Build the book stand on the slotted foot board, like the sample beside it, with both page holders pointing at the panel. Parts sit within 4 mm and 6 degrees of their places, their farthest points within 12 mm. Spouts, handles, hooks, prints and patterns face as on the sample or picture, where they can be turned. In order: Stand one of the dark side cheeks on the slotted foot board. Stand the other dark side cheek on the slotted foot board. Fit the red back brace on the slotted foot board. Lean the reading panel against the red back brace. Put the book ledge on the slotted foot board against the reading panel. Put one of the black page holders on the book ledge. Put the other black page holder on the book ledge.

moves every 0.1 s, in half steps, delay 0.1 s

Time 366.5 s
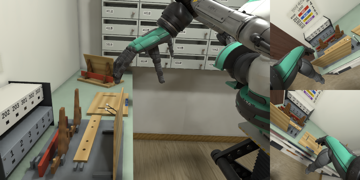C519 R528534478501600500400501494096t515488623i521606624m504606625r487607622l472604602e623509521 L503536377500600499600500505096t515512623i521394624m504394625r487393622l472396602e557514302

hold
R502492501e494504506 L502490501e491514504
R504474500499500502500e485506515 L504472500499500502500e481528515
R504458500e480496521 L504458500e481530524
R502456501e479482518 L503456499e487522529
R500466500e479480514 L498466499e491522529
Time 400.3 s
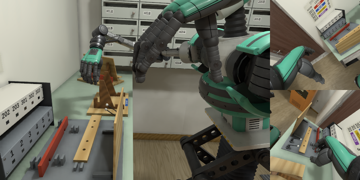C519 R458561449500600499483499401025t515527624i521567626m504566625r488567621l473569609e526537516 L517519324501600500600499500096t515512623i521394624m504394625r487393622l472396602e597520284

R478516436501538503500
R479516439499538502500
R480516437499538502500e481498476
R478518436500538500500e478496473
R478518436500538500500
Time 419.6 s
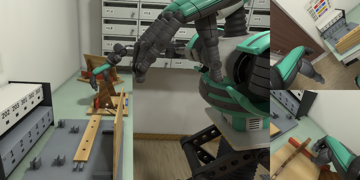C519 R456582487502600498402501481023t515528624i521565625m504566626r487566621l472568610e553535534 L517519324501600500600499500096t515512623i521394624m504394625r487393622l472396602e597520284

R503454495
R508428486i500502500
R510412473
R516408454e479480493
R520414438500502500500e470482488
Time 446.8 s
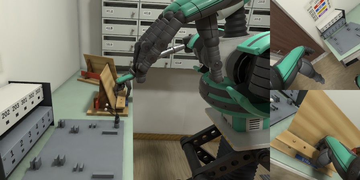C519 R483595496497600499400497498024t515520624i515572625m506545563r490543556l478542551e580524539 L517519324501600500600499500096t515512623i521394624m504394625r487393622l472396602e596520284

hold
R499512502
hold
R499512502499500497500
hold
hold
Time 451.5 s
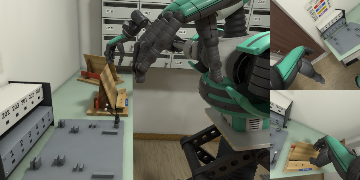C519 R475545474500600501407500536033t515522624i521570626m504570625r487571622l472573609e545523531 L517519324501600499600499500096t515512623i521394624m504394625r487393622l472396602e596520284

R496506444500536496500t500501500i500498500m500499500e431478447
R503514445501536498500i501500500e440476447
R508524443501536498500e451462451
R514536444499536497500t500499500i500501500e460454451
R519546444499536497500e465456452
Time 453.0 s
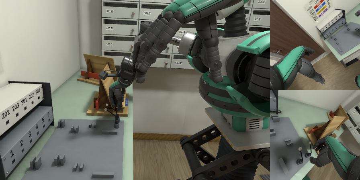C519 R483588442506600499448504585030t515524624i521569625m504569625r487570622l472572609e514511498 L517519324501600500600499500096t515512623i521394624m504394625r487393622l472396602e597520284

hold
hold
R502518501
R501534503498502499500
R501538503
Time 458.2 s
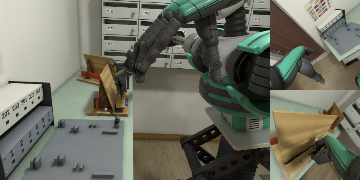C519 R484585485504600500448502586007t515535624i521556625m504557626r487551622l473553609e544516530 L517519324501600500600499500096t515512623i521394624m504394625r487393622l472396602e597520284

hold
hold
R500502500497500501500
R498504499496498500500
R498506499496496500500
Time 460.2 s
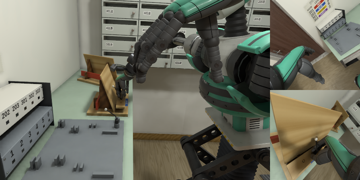C519 R484591484500600497446503584006t516535624i521556625m505557625r487551622l473553609e545518531 L517519324501600500600499500096t515512623i521394624m504394625r487393622l472396602e597520284

R502524501500500504500e496500498
R504524500499500502500m500495499
hold
hold
hold
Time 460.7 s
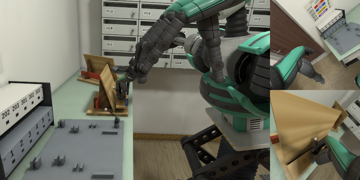C519 R484592484496600497447500585006t515535623i521555625m504557625r487551622l473553609e546518531 L517519324501600500600499500096t515512623i521394624m504394625r487393622l472396602e597520284

R502512501498500499500t501512497i499494498m500496499
R500504500500500500500t500504499i500498499m500498499
R500502500t500499500i500500499m500500499r500501500
Rt500499500i500501500m500501500r500502500l500502500
Rt500498500i500502500m500502500r500503500l500503500
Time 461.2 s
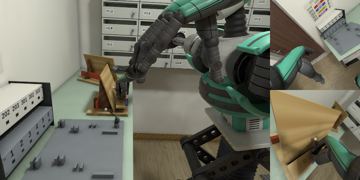C519 R484592484496600497447500585008t515534624i522556625m504558625r487551622l473553609e546518531 L517519324501600500600499500096t515512623i521394624m504394625r487393622l472396602e596520284

Rt500498500i500502500m500503500r500503500l500504500
Rt500494500i500507500m500507500r500507500l500506500
R500500500t500493500i500512500m500510500r500510500l500513500
R500488500t500495500i499509500
R500474500i499504500m500505501r500509500l500508500
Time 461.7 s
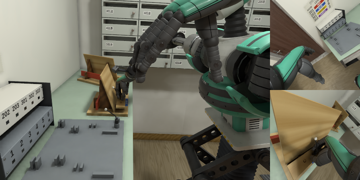C519 R484592484496600497447500585021t515528624i522564625m504565625r487560622l473562609e546518531 L517519324501600500600499500096t515512623i521394624m504394625r487393622l472396602e596520284

R500462500m500500501l500504500
R500454500
R500444500m500498500
R501440498
R502448501
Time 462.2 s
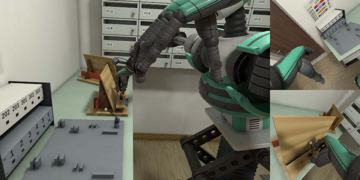C519 R483582484496600497447500585028t515526624i521568625m504569626r487568622l473570609e548516532 L517519324501600500600499500096t515512623i521394624m504394625r487393622l472396602e596520284

R502464501
R500482500e502490501
Re499492497
hold
hold
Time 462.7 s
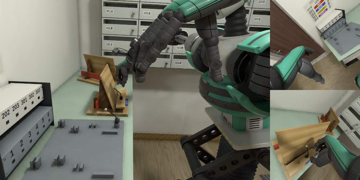C519 R484573484496600497447500585027t515526624i521568625m504568626r487568622l473570609e550514532 L517519324501600500600499500096t515512623i521394624m504394625r487393622l472396602e597519284

hold
hold
R500492484t500499501i500501500m500501500r500501500l500501500
R501488464
R499490438501502498500t500499500r500501500l500501500
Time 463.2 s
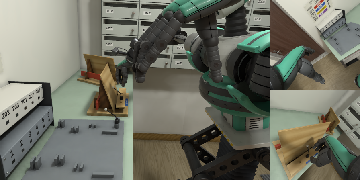C519 R484573482496600497447500585028t515525624i521569625m504568626r487569622l473571609e549513532 L517519325501600499600499500096t515512623i521394624m504394625r487393622l472396602e597520284

R499498418500502496500e426470447
R498506403499502493500e417470435
R498510402499502493500e418476424
R498514402501500494500e421484419
R500520402501500494500e429496416
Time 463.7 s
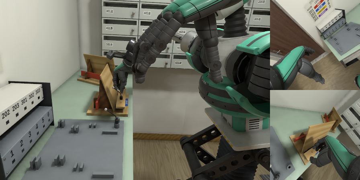C519 R483574459501600498448502586029t515525624i521569625m504569626r487570622l473572609e530507517 L517519324501600500600499500096t515512623i521394624m504394625r487393622l472396602e596520284

R500528402499502493500e435504413
R498532406499502493500
R499540418
R499548429499500497500
R500546454
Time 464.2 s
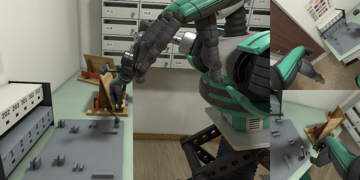C519 R484584433506600499450504586030t515525624i521569625m504569626r487570622l473572609e511510491 L517519324501600499600499500096t515512623i521394624m504394625r487393622l472396602e597520284

R501536478
R501520494
hold
hold
R500500500
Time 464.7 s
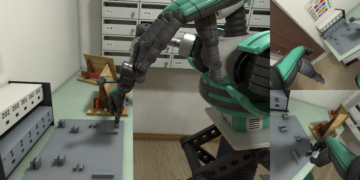C519 R484589430506600499449504586030t515525624i521569625m504569626r487570622l473572609e510513487 L517519324501600500600499500096t515512623i521394624m504394625r487393622l472396602e597520284

R500502500
R499518502
R499532502501500498500
R499536502e496510491
R500530500e497508494
R502516501
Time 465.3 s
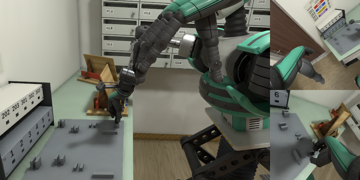C519 R484595430507600499450504586030t515525624i521569625m504569626r487570622l473572609e509516486 L517519324501600500600499500096t515512623i521394624m504394625r487393622l472396602e597520284

R502506501
hold
Rt500502500i500497500m500497500r500497500l500497500
Rt500504500i500495500m500494500r500495500l500495500
Rt500504500r500495500l500495500
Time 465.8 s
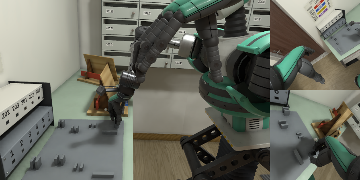C519 R484597431507600499450504586025t515526624i521567625m504566626r487567622l472569609e509517486 L517519324501600500600499500096t515512623i521394624m504394625r487393622l472396602e596520284

Rt500504500i500495500m500494500r500495500l500495500
Rt500503500i500495500m500494500r500495500l500495500
Rt500503500i500495500m500494500r500495500l500495500
Rt500503500i500495500m500494499r500495500l500495500
Rt500504500i500495500m500494499r500495500l500495500
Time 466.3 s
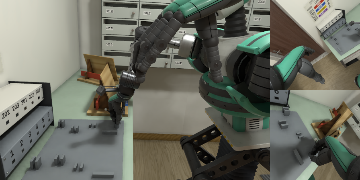C519 R484597431507600499450504586013t515531624i521560625m504558626r487560622l472562609e509517486 L517519324501600500600499500096t515512623i521394624m504394625r487393622l472396602e596520284

Rt500502500i500495500m500499500r500495500l500495500
Rt499499500r500495500l500495500
Rt500507498i500497498m500498498r500495500l500495500
Rt501513497i500495498m500496498
Rt501514496i500495498
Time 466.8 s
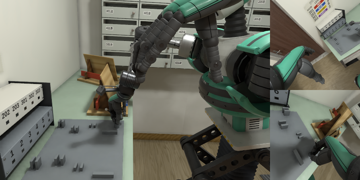C519 R484597431507600499450504586009t515532624i521556625m504556625r487552622l472554609e509516486 L517519324501600500600499500096t515512623i521394624m504394625r487393622l472396602e596520284

Ri500494498m501495499r500498500
Rt501510497i499492497m501494498l501499500
Rm501493497
Rt500510497
R500498500
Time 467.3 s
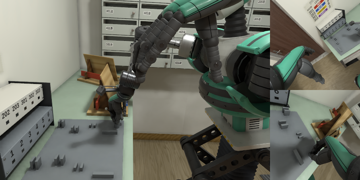C519 R484597431507600499450504586007t516534624i521557626m504556626r487550622l473552609e509517486 L517519324501600500600499500096t515512623i521394624m504394625r487393622l472396602e597520284

R500490500
R500482500
R500476500
R501472498
R503472499
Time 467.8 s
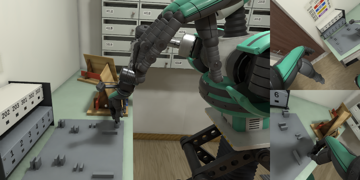C519 R483593431507600499450504586007t516534624i521557625m504556626r487550622l473552609e509515487 L517519324501600500600499500096t515512623i521394624m504394625r487393622l472396602e596520284

R500476500
R500484500
hold
hold
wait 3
R500502500
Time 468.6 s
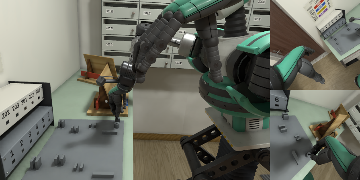C519 R484589430507600499449504586007t516534624i521557625m504556626r487550622l473552609e510513487 L517519324501600500600499500096t515512623i521394624m504394625r487393622l472396602e596520284

hold
hold
hold
R501480510
R501460523
R500444550e529450547
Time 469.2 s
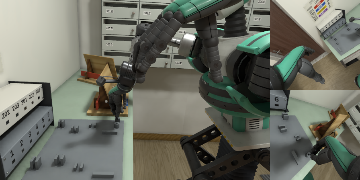C519 R484588431507600499449504586007t516534624i521557625m504556626r487550622l473552609e510513488 L517519324501600500600499500096t515512623i521394624m504394625r487393622l472396602e597520284

R500440575499498502500e545438565
R500444593499496502500t499511496e559452584
R501454600502496501500t499513496i500491497
R500462605502496501500t499515495m500493497
R500466606502494501500t500516495i499490497
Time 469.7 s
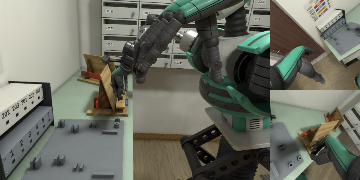C519 R484574451506600499447504585007t516534624i521556625m504556626r487550622l473552609e522502507 L517519324501600500600499500096t515512623i521394624m504394625r487393622l472396602e597520284

R500474609502494501500
R501480612502496501500t500515495e586522573
R501490612502496501500e588536568
R501500612501494503500
R500518609
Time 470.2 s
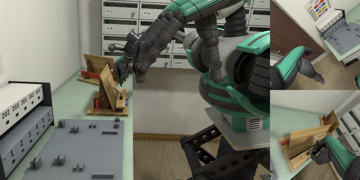C519 R483567480505600499443503582007t516534624i521556626m503556626r487550622l473552609e545508529 L517519324501600500600499500096t515512623i521394624m504394625r487393622l472396602e597520284

R500532605504496502500
R501554587
R501570566502498501500
R500568538
R499552515
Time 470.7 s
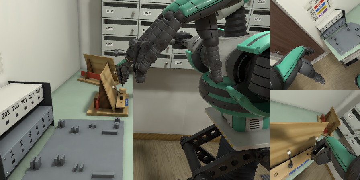C519 R483580506504600500440502580007t516534624i521556626m503556626r487550622l473552609e565522538 L517519324501600500600499500096t515512623i521394624m504394625r487393622l472396602e597520284

R500528504
R500508500t499510497i500493497
R501500498
hold
Rm501494497
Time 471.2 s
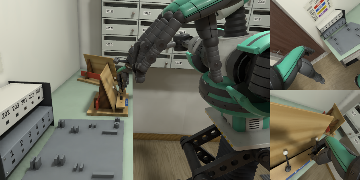C519 R483586507503600500440502580007t515534624i521556626m503555626r487550622l473552609e565523538 L517519324501600500600499500096t515512623i521394624m504394625r487393622l472396602e597520284

R498502499499498502500
R498506499497496505500
R498506499497496505500
R498506499499496506500
R499508497
